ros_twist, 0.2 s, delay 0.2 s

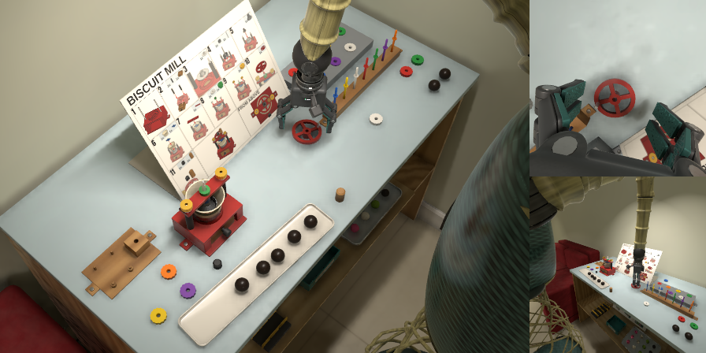R 637 -310 856, 0 0 -100, 87 49 0, 103. Base. Camera 146 552 2062, 33 -46 -83, -81 -58 0

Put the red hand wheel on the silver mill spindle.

twist: {linear: {x: -0.011, y: -0.019, z: 0.000}, angular: {x: 0.00, y: 0.00, z: 0.00}}
gripper: {position: 0.103}
cmd_vel: {linear: {x: 0.000, y: 0.000}, angular: {z: 0.00}}
